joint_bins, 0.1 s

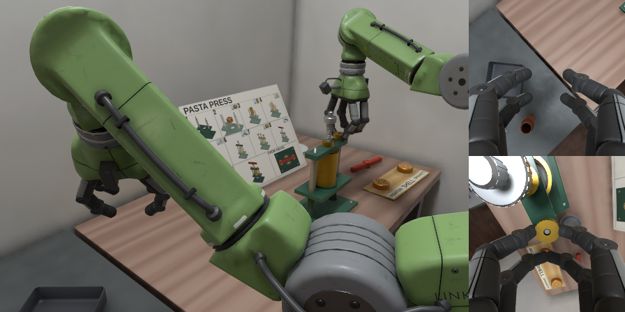R joints 19 4 87 18 53 -139 54, 535 -356 200, 0 0 -100, 94 -33 0, 22, tips 18 -18 146, 18 20 146, -18 5 141, -18 -5 141. L joints 23 -3 61 76 144 156 156, 544 270 260, 38 -34 -86, -67 -74 0, 38, tips 18 27 147, 18 -27 146, -18 -27 146, -18 27 146. Torso joints 733. Base. Camera 113 515 522, 63 -67 -39, -73 -68 0

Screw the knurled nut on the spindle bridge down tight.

128 128 129 127 127 129 132 14 128 128 128 128 128 128 128 128 128 128 128 128 128 128 128 128 128 128 128 78 128 128 128 128 128 128 128 128 128 128 128 128 128 128 128 128
